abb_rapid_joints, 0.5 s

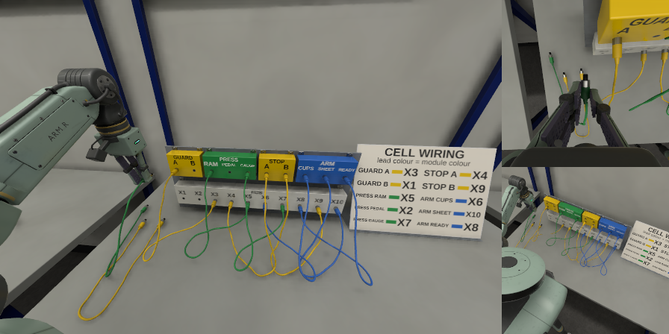R joints -88 113 67 74 -109 -105 6, 634 380 228, 20 0 -98, -4 -100 -1, 14. Torso joints 573. Base. Camera 247 11 481, 88 11 -46, 12 -99 0
MoveAbsJ [-87.8,113.3,67.1,74.3,-109.5,-105.1,6.5], vmax, fine, tool0;
g_MoveTo 14.0;
Set_torso [572.8];
Set_base [0.0,0.0,0.0];

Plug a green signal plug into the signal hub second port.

MoveAbsJ [-91.2,112.0,62.7,95.7,-113.4,-101.0,-13.9], vmax, fine, tool0;
g_MoveTo 0.0;
